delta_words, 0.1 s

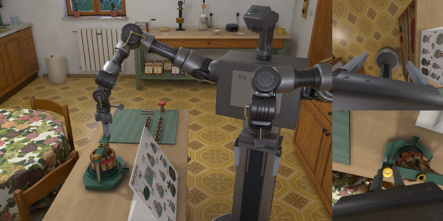R -308 753 1366, 0 100 0, 40 0 -92, 26. L 277 594 841, 1 100 0, -88 1 47, 110. Base. Camera 932, -1 42 91, 100 2 0

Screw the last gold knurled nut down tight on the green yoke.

R away 1 cw 28 close 9 L away 1 B500500500
